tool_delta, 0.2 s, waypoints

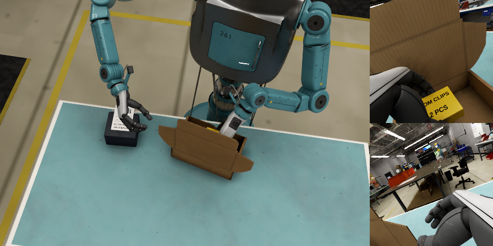R -78 1175 724, 85 38 -36, -39 0 -92, 26, tips 15 26 124, 21 67 125, 4 67 125. L 178 1246 710, -37 92 12, 33 0 94, 50, tips 15 -13 124, 21 -77 125, 4 -78 125. Base. Camera 1365, 4 85 52, 100 -5 0

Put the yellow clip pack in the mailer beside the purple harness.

R500500500500500500501t500500500i500500500m500500500 L537504519500501499485t501490499i500507499m500504499 B500500500
